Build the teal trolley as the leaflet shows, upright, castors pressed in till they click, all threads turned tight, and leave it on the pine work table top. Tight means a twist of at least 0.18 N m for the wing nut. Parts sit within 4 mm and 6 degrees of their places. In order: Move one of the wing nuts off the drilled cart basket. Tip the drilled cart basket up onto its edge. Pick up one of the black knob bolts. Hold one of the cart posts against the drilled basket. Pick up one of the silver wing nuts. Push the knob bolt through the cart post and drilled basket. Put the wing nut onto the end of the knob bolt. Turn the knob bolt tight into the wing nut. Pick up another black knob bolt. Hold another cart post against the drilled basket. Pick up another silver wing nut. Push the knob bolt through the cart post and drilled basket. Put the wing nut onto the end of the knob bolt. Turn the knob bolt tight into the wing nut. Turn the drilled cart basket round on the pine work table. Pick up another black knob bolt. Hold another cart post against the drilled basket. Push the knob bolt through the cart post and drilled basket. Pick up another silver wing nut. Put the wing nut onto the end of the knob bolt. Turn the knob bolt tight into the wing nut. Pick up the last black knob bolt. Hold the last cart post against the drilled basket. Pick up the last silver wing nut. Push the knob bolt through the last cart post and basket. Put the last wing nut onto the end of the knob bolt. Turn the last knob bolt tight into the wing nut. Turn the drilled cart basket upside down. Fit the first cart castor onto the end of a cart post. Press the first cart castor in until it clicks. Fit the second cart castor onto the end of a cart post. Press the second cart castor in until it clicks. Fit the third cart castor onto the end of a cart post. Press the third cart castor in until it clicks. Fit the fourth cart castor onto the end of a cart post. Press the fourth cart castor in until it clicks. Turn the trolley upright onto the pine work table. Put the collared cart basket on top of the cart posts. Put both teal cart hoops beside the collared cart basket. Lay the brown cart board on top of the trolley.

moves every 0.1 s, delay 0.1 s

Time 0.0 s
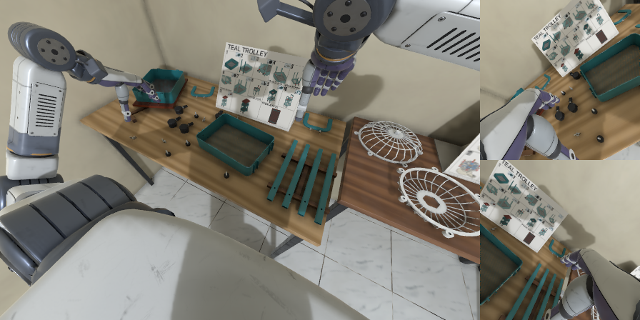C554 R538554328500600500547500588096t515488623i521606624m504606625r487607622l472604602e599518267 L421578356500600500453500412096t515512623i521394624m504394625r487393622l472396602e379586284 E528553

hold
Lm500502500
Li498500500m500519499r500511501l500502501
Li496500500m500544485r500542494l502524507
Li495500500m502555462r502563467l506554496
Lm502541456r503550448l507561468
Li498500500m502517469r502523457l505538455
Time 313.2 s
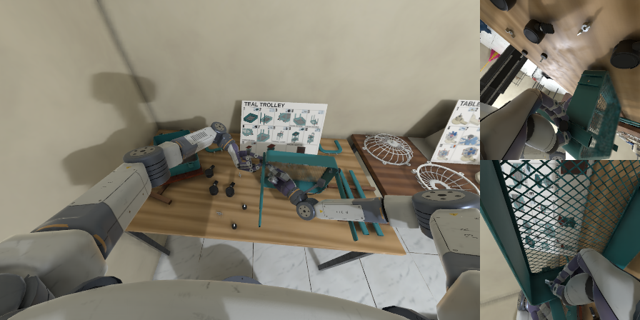C550 R530634352421456543511559580000t517541624i516553626m506545563r490543555l478542550e613586280 L519631354599500486510432572014t515473625i524443626m506445625r490460560l479460554e431586312 E505549

Rt503529485i507470483 L500499500543500494500
Rt503532483i507467481 L500499500547500493500i498507497r500499498l500499499
Rt504534481i508466479 L500500500547500493500t500488497i498508497
L500499500547500493500t500487497i498509497m499504499l500499499
Rt504533482 L500499500547499493500t500486497r499499499l500499499e473508483
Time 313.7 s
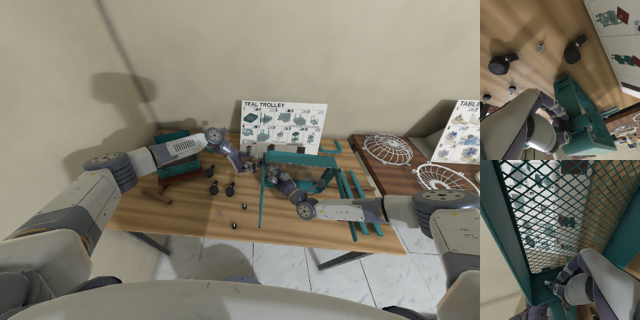C550 R530634352421456543511559580000t516541624i516552625m506545563r490543555l478542550e613586280 L519631354599500485502400507014t516472625i524443626m507444625r490459557l479459552e414587307 E505549

L500499500547499492500
L500499500546500492500i497510496m500505498r499499499
L500499500541500493500i497511496r500499499
L501499499534500494500
L502498499532500494500
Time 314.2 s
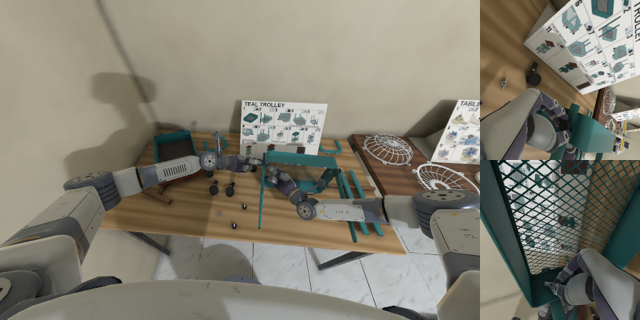C550 R530633351421456543511559580000t516541624i517552625m506545563r490543555l478542550e613586280 L519630354599500485490429430014t515471625i524442626m506444625r490458556l478458551e404595297 E505549

L502498499530500495500
L502499499528500495500
L502499499528500494500
L502500499528500494500
L502501499529500494500
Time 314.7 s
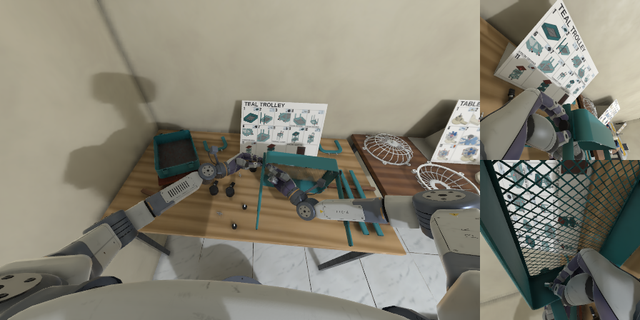C550 R530633351421456543511559580000t515541624i517552625m506545563r490543555l478542550e613586280 L519630354599501485486478403013t515471625i524442626m506444625r490457556l478458551e414620277 E505549

L501501499531500494500
L501501499531500494500
R499501501500500500500 L501501499529500494500
Rt507533482 L501501499521499495500t499489497m500504498
Lt498492498i498510497m500503499
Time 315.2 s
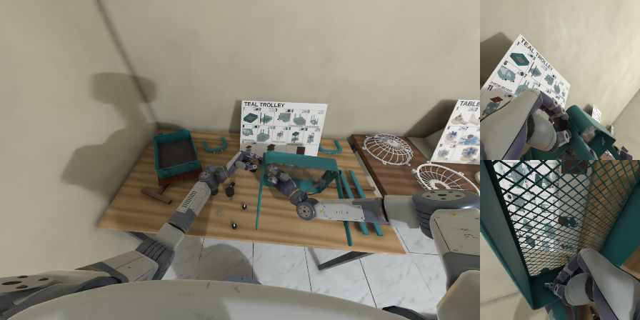C550 R530633351421456543511559580000t515541624i517552625m506545563r490543555l478542550e613586280 L519630355599500485486538409013t516471625i524441627m506444625r490457556l478458551e442632265 E505549

L501501499502500499500t498491497i498511496
Lt498489497i498512496m500504498
Lt498488497m500505498
Lt499489497
L501501499500501500500t499495499i499506498m500502499
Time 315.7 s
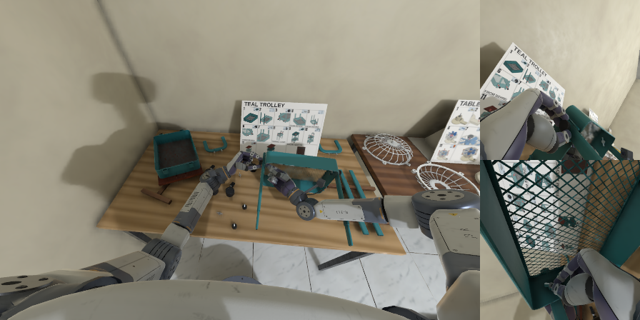C550 R530633351421456543511559580000t515541624i517552625m506545563r490543555l478542550e613586280 L519630355599500485487543410014t516471625i524442627m506444626r490457556l478458551e442632265 E505549

L502501499500502500500t500501500i500499500m500499500
L502501500492503501500t500503500i499497500m500497500
L502500500481502502500t500505500i499496500m500496500e477498500
L501500499472500504500t500508500i499489499m500489500r500501502l500501502
L501500498467500506500t500508500m500489500r500501504l501502503e450487513
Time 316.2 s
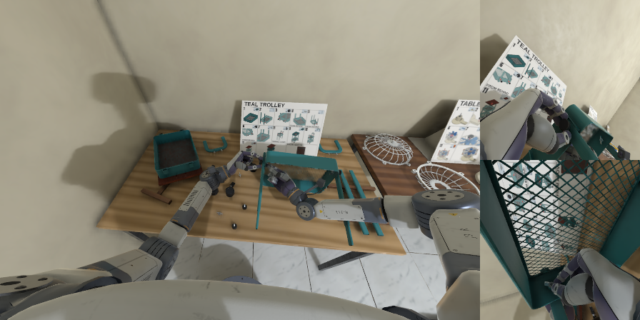C550 R530634351421456543511559580000t516541624i517552625m506545563r490543555l478542550e613586280 L519630355598499483483525405020t515474624i524437627m506440625r490458556l478458551e434631266 E505549

L502500499466501506500i500493498m500490499r500503505l501502506
L502501500467501506500r500501506l500500504e446463538
L503502499468500506500t500496500i499499499l500500503
L502500499468500506500t500494499i500498500r500500504l500501503
L501500499466501506500t501490499i500502501m500504500r500500501l501501501
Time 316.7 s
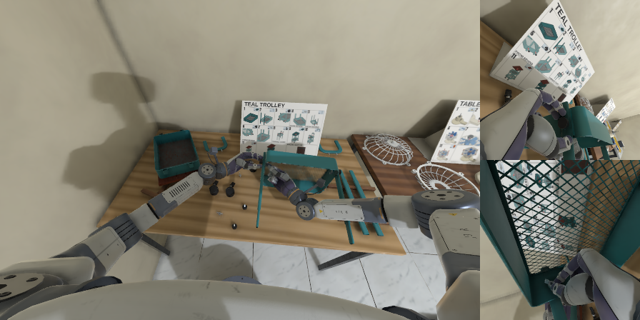C550 R530634352421456543511559580000t518541624i517552625m506545563r490543555l478542550e613586280 L520630354599499483483470406036t514480624i524430624m506428625r490460563l478460557e412617280 E505549

L500501500465501507500t501489498i500504500m500506499r500499498l501500498
L500501500462501508500t501490498r500500497
L501501501458501509500t500493498i499504499m500504499r500500497
L500500502455501509500t500495499m500503500r500500497l500500498
L500500501453501509500l500500498
